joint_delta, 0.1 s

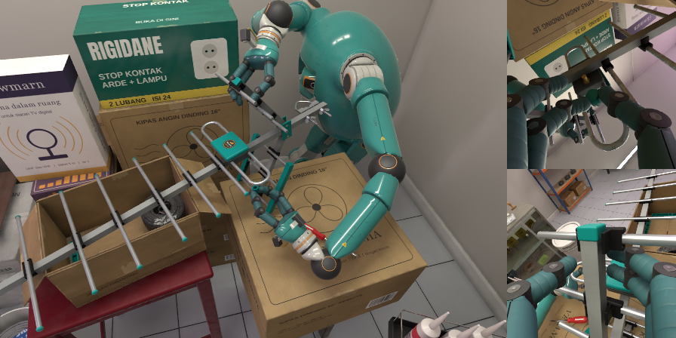R joints 135 -10 -38 46 47 -62 145, 473 418 416, 52 73 -45, 64 -68 -36, 31, tips 0 -24 145, 12 23 146, -12 24 146. L joints 25 81 -17 50 20 95 -38, 470 538 204, 51 -80 32, 73 60 33, 19, tips 0 16 147, 12 -33 147, -12 -8 143. Torso joints 415. Camera 611 1052 865, -16 -66 -73, -97 24 0

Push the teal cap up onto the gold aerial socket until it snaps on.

R500500500500500500500504t500498500i500503501m500502500 L500500500500500500500485t500485494i500500500m500518491
